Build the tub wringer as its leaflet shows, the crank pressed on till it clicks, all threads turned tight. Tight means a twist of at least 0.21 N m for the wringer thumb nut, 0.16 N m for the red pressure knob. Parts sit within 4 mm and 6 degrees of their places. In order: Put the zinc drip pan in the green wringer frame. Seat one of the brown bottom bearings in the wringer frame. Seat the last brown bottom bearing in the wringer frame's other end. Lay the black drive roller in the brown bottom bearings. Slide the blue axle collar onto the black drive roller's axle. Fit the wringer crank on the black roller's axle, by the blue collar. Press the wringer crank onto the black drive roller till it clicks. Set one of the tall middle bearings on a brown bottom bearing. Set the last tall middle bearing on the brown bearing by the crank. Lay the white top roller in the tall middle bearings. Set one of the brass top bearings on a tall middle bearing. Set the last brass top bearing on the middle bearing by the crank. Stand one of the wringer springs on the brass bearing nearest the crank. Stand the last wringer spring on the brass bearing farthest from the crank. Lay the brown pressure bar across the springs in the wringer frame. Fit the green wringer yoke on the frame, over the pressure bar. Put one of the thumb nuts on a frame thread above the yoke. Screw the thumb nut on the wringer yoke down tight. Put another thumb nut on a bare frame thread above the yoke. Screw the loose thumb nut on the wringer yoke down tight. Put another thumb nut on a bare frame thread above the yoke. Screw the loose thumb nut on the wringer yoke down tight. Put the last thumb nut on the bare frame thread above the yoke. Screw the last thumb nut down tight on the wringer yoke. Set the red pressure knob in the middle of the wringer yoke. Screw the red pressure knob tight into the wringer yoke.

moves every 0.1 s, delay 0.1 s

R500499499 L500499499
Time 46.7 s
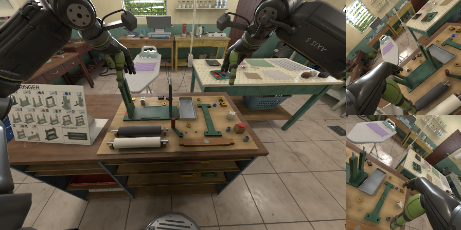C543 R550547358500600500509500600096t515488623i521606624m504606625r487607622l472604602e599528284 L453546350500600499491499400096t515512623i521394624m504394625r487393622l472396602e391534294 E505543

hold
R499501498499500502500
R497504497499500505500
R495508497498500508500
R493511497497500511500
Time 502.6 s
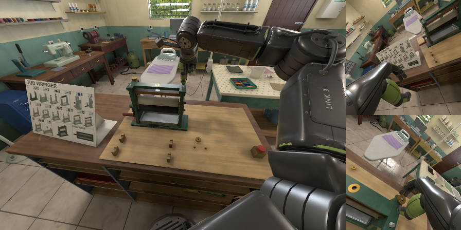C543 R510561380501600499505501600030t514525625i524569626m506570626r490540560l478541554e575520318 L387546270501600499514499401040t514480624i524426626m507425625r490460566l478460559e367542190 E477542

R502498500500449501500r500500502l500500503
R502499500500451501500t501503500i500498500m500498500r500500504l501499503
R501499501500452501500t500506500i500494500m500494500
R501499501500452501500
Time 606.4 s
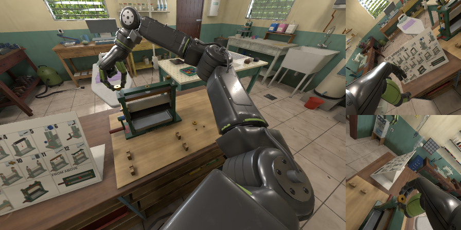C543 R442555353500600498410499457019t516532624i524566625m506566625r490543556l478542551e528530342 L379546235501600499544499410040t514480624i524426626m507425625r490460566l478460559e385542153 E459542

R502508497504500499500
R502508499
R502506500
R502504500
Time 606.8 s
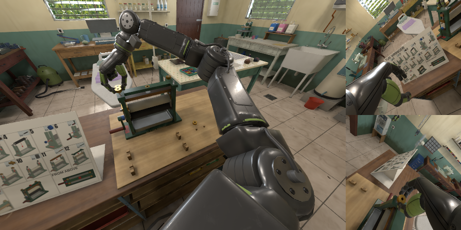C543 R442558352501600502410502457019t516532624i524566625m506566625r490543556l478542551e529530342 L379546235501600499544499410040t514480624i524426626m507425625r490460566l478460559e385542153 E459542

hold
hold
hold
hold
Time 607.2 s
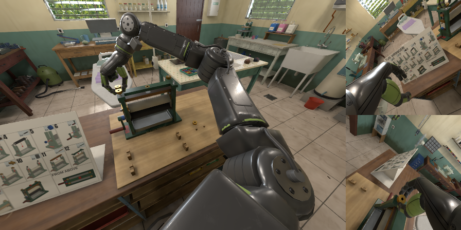C543 R442559352501600501410501457019t516532624i524566625m506566625r490543556l478542551e530531342 L379546235501600499544499410040t514480624i524426626m507425625r490460566l478460559e385542153 E459542

hold
hold
R503498500
hold
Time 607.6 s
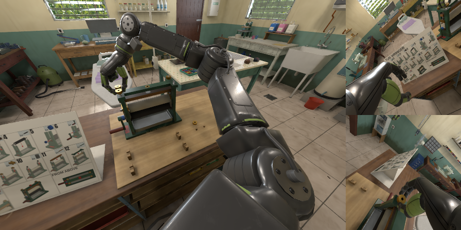C543 R442559352501600501410501457019t516532624i524566625m505566625r490543556l478542551e530531342 L379546235501600499544499410040t514480624i524426626m507425625r490460566l478460559e385542153 E459542

hold
hold
R502501500499500500500t501515495i498490497m501493498
R502503500498500500500
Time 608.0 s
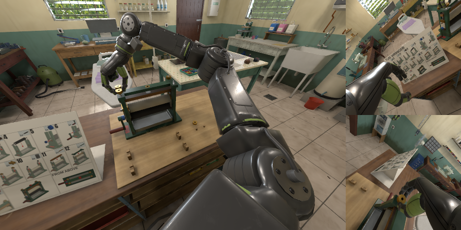C543 R442559352501600501410501457019t516532623i524566625m505566625r490543556l478542551e530531342 L379546235501600499544499410040t514480624i524426626m507425625r490460566l478460559e385542153 E459542

R502504500
R502503500499503500500
R502501499500521499500e514494499
R503498499500539499500
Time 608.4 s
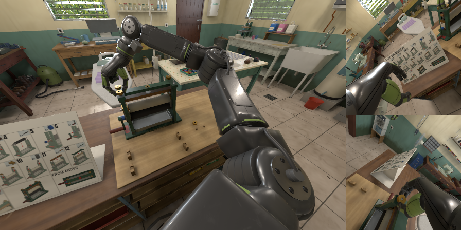C543 R442561352501600499407501462019t515532623i524566625m506566626r490543556l478542551e531532342 L379546235501600499544499410040t514480624i524426626m507425625r490460566l478460559e385542152 E459542

R503498499500547500500e525480493
R503498499500549501500
R502498498500549500500
R502499498500549500500
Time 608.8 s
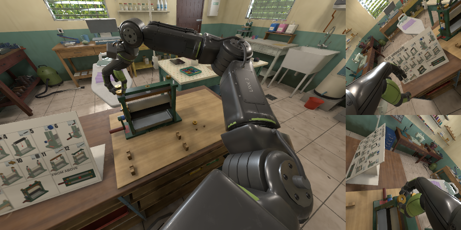C543 R442560352501600499405501530019t515532623i524567625m506566626r490543556l478542551e540525340 L379546235501600499544499410040t514480624i524426626m507425625r490460566l478460559e385542153 E459542

R501499498501548500500e484471487
R501499498501551499500t503516495
R501499499500556499500
R501499499500558499500e451476480
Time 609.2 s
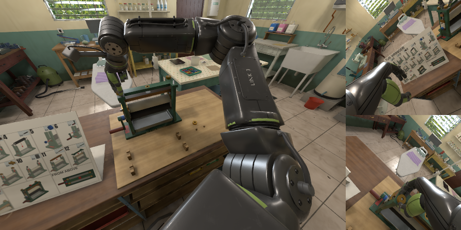C543 R442560352501600499450501586019t515532623i524567625m506566626r490543556l478542551e534513335 L379546235501600499544499410040t514480624i524426626m507425625r490460566l478460559e385542153 E459542

R501499500500559499500
R500500500500558499500e444492478
R501500500500558499500
R501500501500557499500t502516494m500495498
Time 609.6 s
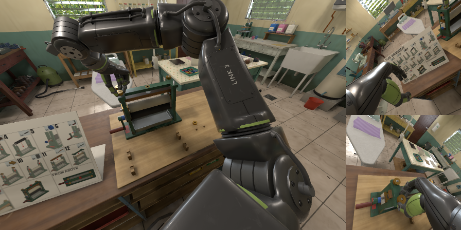C543 R441560352501600499534501594019t516532624i524566625m506566626r490543556l478542551e513506327 L379546235501600499544499410040t514480624i524426626m507425625r490460566l478460559e385542153 E459542

R501500501500555499500t501513496i498492498
R502500500500536500500t500505499i499497500m500498500e468513489
R502500500500513500500t500499500i500501500m500501500
Rt500497500i500503500m500503500
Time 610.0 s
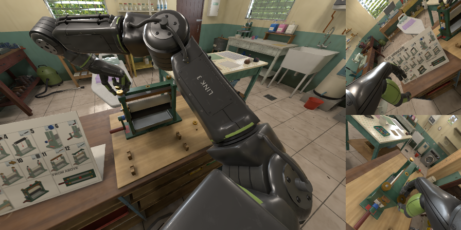C543 R441560352501600499583500555021t515531624i524567626m506566626r490543556l478542551e495512320 L379546235501600499544499410040t514480624i524426626m507425625r490460566l478460559e385542153 E459542

Rt501497500i500504500m500504500
Ri500503500
Ri500499500
Rt500497500i500499500r500499504l500499503
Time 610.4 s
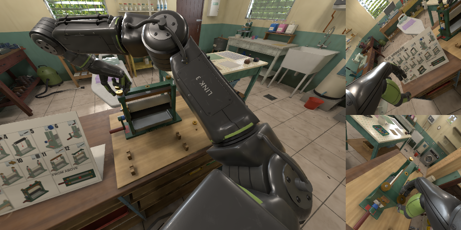C543 R441560352501600499583500555027t516528624i524571625m506570626r490543556l478542551e494512320 L379546235501600499544499410040t514480624i524426626m507425625r490460566l478460559e385542153 E459542

R502499500500497500500t499497500
R503499500500478500500t499497500r500497504l501498506
R504499500500455501500r500499505l500499503
R504498499500443501500r500499505l500500503e550484516
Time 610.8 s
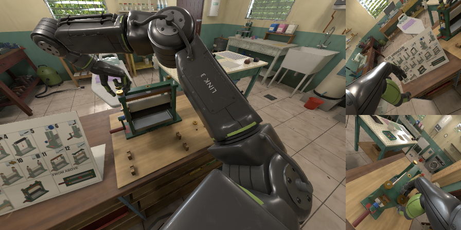C543 R442561352501600499569500572030t515525624i524569625m506570626r490540560l478540556e497510321 L379546235501600499544499410040t514480624i524426626m507425625r490460566l478460559e385542153 E459542

R504498499500441501500l500500502e552491516
R502498499500441501500e553501519
R501499500500440501500r500500502
R501499500500441501500l501500501
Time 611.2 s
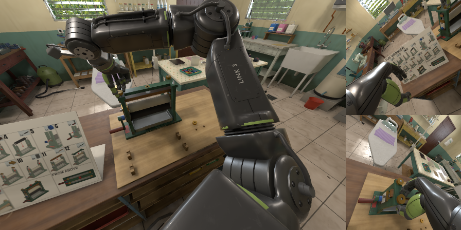C543 R442561352501600499488501599030t515524624i524569625m506570626r490540565l478540558e519507329 L379546235501600499544499410040t514480624i524426626m507425625r490460566l478460559e385542153 E459542

R502500501499443500500e542525518
R503499501499447501500
R502498501499450501500l500499501
R502498501500452501500
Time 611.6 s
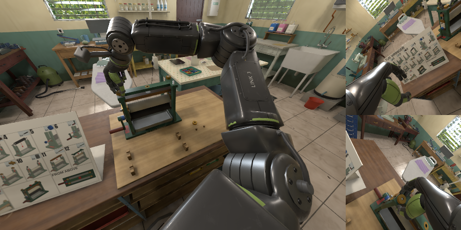C543 R442561352502600499419502558030t515524624i524569625m506570626r490540566l479540559e537517336 L379546235501600499544499410040t514480624i524426626m507425625r490460566l478460559e385542153 E459542

R501499501499452501500e497540515
R501500502499451501500t500504501i500495500m500494500e483548516
R501501503499448500500e470544511
R501500501500447500500t500504500i500495500m500494499
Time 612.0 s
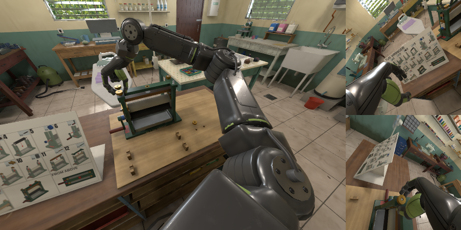C543 R442560352501600499401501489026t515526625i524567626m506568626r490540566l479539560e536533343 L379546235501600499544499410040t514480624i524426626m507425625r490460566l478460559e385542153 E459542

R502501499500462501500i500498499m500498499
Rt500507498i499495499m500496498r500500498l500501499
R504499499500514499500t501513496i499493498m500494498r500500497l501500497
R504498499500539499500t502519494i499489497m500491497l501500497
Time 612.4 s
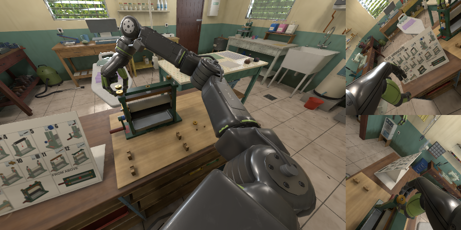C543 R442561352501600499413501451021t515529624i524566626m506564625r491540565l479539559e526539343 L379546235501600499544499410040t514480624i524426626m507425625r490460566l478460559e385542152 E459542

R503498499500551500500t503518494m499491496r500500497l501500497
R503499498500554500500i498488497m499489496r500500497l500500497
R502499498500553500500t504516495i498489497e513479495
R501499498501553500500t504514496m500490496r499500497l500500498
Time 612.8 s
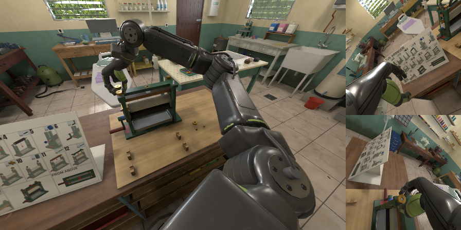C543 R442561352502600499402502521018t514532623i524566626m506565625r491540561l479539555e536536343 L379546235501600499544499410040t514480624i524426626m507425625r490460566l478460559e385542152 E459542

R501499498501553500500l500501498
R501499498500556500500t504513496i498490497m500492497r500501497l500501498
R501499498500559500500t503512496l500501498e464473488
R500499499501560499500r500501498
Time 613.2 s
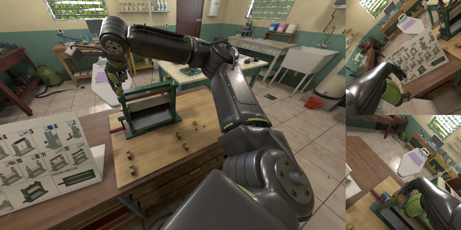C543 R442561352501600498447503585019t515531624i524566626m506564625r490540558l479540553e532527341 L379546235501600499544499410040t514480624i524426626m507425625r490460566l478460559e385542152 E459542

R500500499501561499500t503512497i499491498m500493498l500501499e449477481
R500500499501561499500m500494498r499501499l500501499e448470471
R501501499501560499500t503514497l500501499e448465461
R501500500501560499500t503513496r500501499e447479461
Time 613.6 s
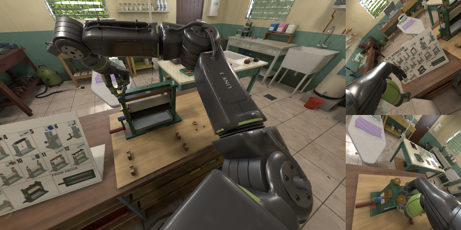C543 R442561352501600498533502594019t515530624i524565626m506563625r490541557l478541551e512516333 L379546235501600499544499410040t514480624i524426626m507425625r490460566l478460559e385542153 E459542

R501499501502557499500e450499470
R501499501502536500500t502511497i498493498m500495498r500501499
R501499501501513500500t502510497
Rt502509498m500495498
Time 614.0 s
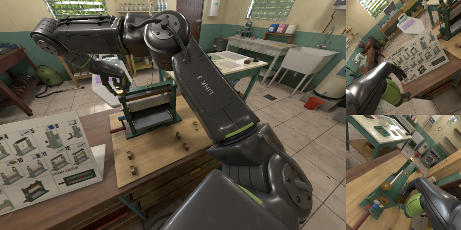C542 R442561352501600499583500555019t515530624i524565626m506564625r490542556l478542551e495512321 L379546236501600499544499410040t514480624i524426626m507425625r490460566l478460559e385542153 E459542

Rr500501500
Rt503511497
hold
R501500501
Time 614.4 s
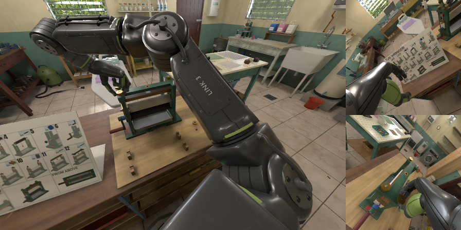C543 R441561352501600499584499555019t515530624i524565626m506563625r490543556l478542551e494512321 L379546235501600499544499410040t514480624i524426626m507425625r490460566l478460559e385542153 E459542

hold
Ri499493498
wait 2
R501499502t501506499i499496499m500497499
R500499502500496501500t500501500i499500500m500499500
R501499502500476501500t500498500i500502500m500502500
R501499502500453501500t501496500i500504500m500504500e538483511
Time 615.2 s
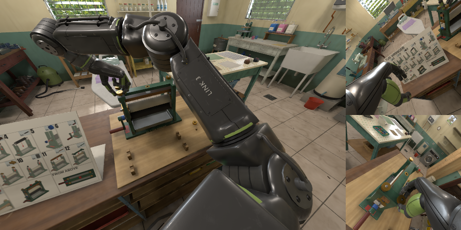C542 R441561353501600499582500557020t514529624i523566626m506564625r490543556l478542551e494512321 L379546236501600499544499410040t514480624i524426626m507425625r490460566l478460559e385542153 E459542

R502499501500442500500t501496500i500504500m500504500
R503498499500440500500i500503500
R503497498500440501500m500501500e555501520
R503498499500441501500
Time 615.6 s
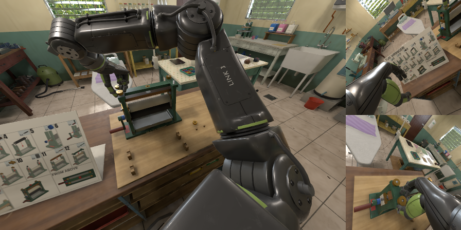C543 R441561353502600499519501598029t515525624i523570626m506568625r490543556l478542551e513507327 L379546235501600499544499410040t514480624i524426626m507425625r490460566l478460559e385542153 E459542

R503498499500441501500m500501500r500498503l500499503
R502499500500443501500r500499503e542525518
R502498501500446501500r500498506l501498506
R502498501500450501500t500499500l501499503
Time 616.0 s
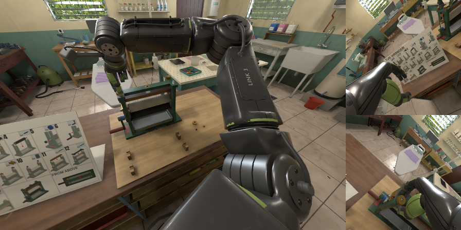C543 R441561352502600499437501578030t515525624i523570626m506569625r490542558l478541553e533514335 L379546235501600499544499410040t514480624i524426626m507425625r490460566l478460559e385542153 E459542

R502499501499452501500
R501499501499452501500r500500502l500500502e496542516
R501499501500451501500t500505500i500494500m501495500r500499504l500499504e481548516
R502500503500449500500t500505500
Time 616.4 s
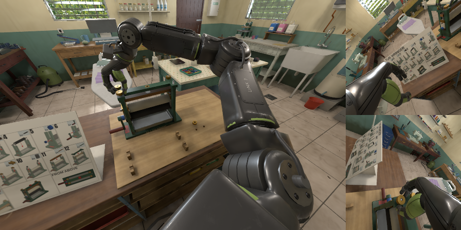C543 R441560352501600500401501516031t515524624i523570626m506570625r490541563l479540556e538528341 L379546235501600499544499410040t514480624i524426626m507425625r490460566l478460559e385542153 E459542

R502500501499447500500i500494500m500495500r500500502
R502499499500463500500t500501500i500497499m500499500
Rt501508498i499493498m500496498r500500499l501501499
R503499500501516500500t501516495i499490497m500492496r500500497l501500497
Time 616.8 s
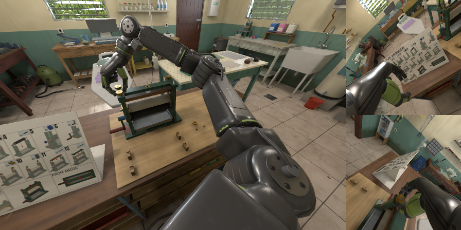C543 R442561353501600499413501450022t515528624i524566626m506565626r490540566l478539560e526538343 L379546235501600499544499410040t514480624i524426626m507425625r490460566l478460559e385542152 E459542

R503499500500541500500l501500497e531492501
R503498499500552500500t502514496m499494498r500500497l501500497e534482497
R502498499500552501500t503515495i498490497m499493497r500500497l501500497
R501499498500551501500t504517495i498489497m499492497r500500497
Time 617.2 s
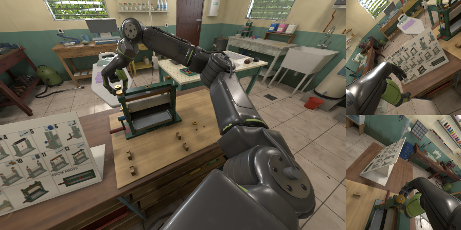C543 R442561353502600499400502494019t514531623i524565625m507564625r490540563l479539557e535534343 L379546235501600499544499410040t514480624i524426626m507425625r490460566l478460559e385542152 E459542

R501499498500551500500t504516495r500500497l500500498e500477493
R500499498500550500500r500500497l500500498
R500499499501554500500t503515496i499490497m500494498l500501498
R499499499501557500500e463474488
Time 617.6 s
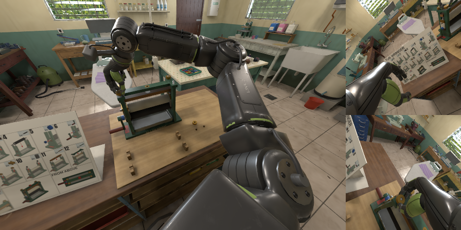C543 R442561353501600498423502564018t514530624i524565625m506563624r491540559l479539554e536525340 L379546235501600499544499410040t514480624i524426626m507425625r490460566l478460559e385542153 E459542

R498499499501560499500t503514495i499491497m500495498r499501498l500501499e454471482
R498500500501560499500t504514496i498493498m500496499l500501499
R499500500501561499500t504513496e445481474
R499500500501560499500t505515496r500502499l500501499e446479467
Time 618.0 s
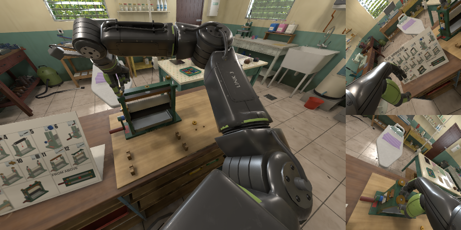C542 R441561353501600499498501600019t513529624i524564625m506562624r490540557l479540552e518516334 L379546235501600499544499410040t514480624i524426626m507425625r490460566l478460559e384542153 E459542

R499500501501557500500m500496498
R499500502501554500500e452506477
R499500502500540500500t503507498i500496499m500498499r499500500e463506480
R499500502501519500500t500499500i500500499m500500501r500499500
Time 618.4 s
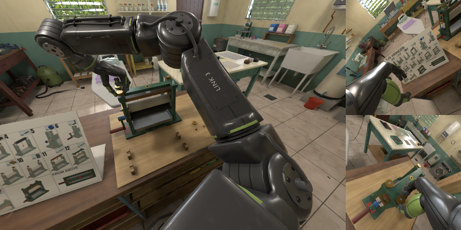C542 R441561353501600499574500568019t513529624i523564625m506563624r490542556l478541551e498512324 L379546236501600499544499410040t514480624i524426626m507425625r490460566l478460559e385542153 E459542

Rt501497500i500502500m500501500
Rt501495500i500504500m500503500
hold
Ri500502500
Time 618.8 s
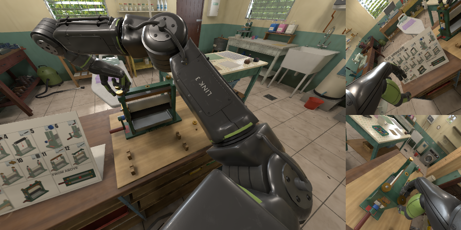C543 R441561353501600500584500555025t512526624i523567625m506566625r490541556l478541551e493512321 L379546236501600499544499410040t514480624i524426626m507425625r490460566l478460559e385542153 E459542

R502498499
hold
R503499500500484500500
R502499500500461500500t501500500m500501499r500499502l500499501
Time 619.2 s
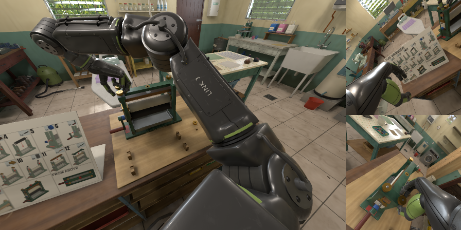C543 R441561353501600500584499555028t513524623i523569625m506567625r490541556l478541551e494512320 L379546235501600499544499410040t514480624i524426626m507425625r490460566l478460559e385542153 E459542

R503498499500446500500m500502500l500499503e546483514
R503498499499441500500t501500501r500498503l500499504
R503499499499440501500t501500501i500501501r500501504e554498519
R502499500500440501500i500501500r500500504
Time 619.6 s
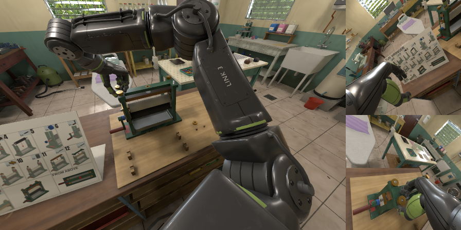C543 R441561353501600499528500596029t513524624i523569625m506569625r490540559l478540554e511507326 L380546235501600499544499410040t514480624i524426626m507425625r490460566l478460559e385542153 E459542

R502498500500441501500t501500500r500500503l500500502
R502499500499442500500r500499503e545523519
R502499501499445501500i501500500r500500502
R502499501500449501500r500500502l501500502
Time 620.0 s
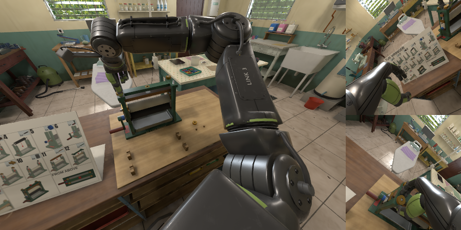C543 R441561352502600499444502583030t514524624i523569625m506569625r490540563l478540556e532513335 L379546235501600499544499410040t514480624i524426626m507425625r490460566l478460559e385542153 E459542

R502499501500452501500r500501502l501499503
R501499501499452501500l500500502e501538515
R501499502499451501500t501501500i500499500m500499500l500499501e487546516
R502500502500449500500t501505500i500496500m500496500e472548513
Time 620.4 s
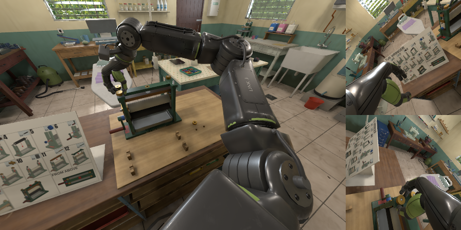C543 R441560352501600500403501523030t514524624i524569625m506569625r490540566l479539559e538526341 L379546235501600499544499410040t514480624i524426626m507425625r490460566l478460559e385542153 E459542

R502501502500446500500i500496500e459537506
R501501500499456500500t500504500i500495500m500495500
R501500499500477500500i499497500m500499500
Rt501511497i498493498m500496498r500500498l501501499
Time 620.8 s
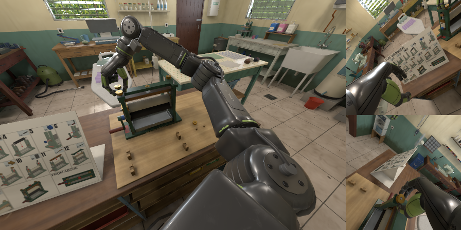C543 R442561353501600499412501453023t515529624i524568626m506565625r490540566l478539559e525541343 L379546235501600499544499410040t514480624i524426626m507425625r490460566l478460559e385542152 E459542

Rt502518494i498491497m500494497r500500497l501500497
Rt501513496i499493498m500495498l501500497
Rt502513496i499492498m500494498r500500497l501500497
Rt503515495i499490497m500493497r500500497
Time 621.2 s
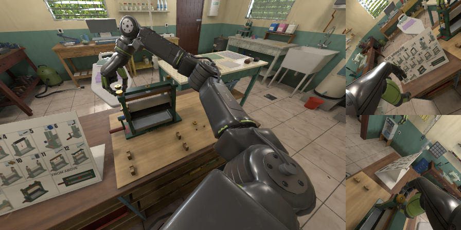C543 R442561353501600500415501448019t514531623i524567625m506565625r490540563l479539557e524541343 L379546235501600499544499410040t514480624i524426626m507425625r490460566l478460559e385542152 E459542

R502498499500512500500t503518493i499488496m500491496l500500498
R502499499500533500500t503512497i499492498m500494498r500500497l500500498
R502499498500548500500t503513496l500500498
R502499498500552500500t503516495i498491497m500495498r499501497l500501498
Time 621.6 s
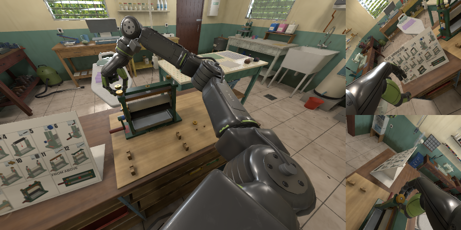C543 R442561353502600500405502468018t514531623i524566625m506563624r491540560l479539554e529541344 L379546235501600499544499410040t514480624i524426626m507425625r490460566l478460559e385542152 E459542

R501499498500553500500t503517494i498490497m500494497l500501498
R500499497500552500500t504519494i498489497m500493497
R499499498501552500500r500501499l500501499e492478495
R499499498501554500500t504519493
